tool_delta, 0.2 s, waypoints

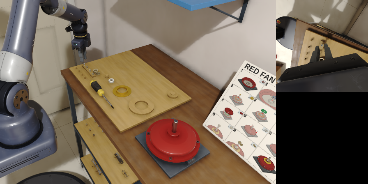R -265 652 1101, -1 100 0, 30 0 95, 18. Base. Camera 715, 2 62 79, 100 -3 0

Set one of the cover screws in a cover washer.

R495499510 B500500500
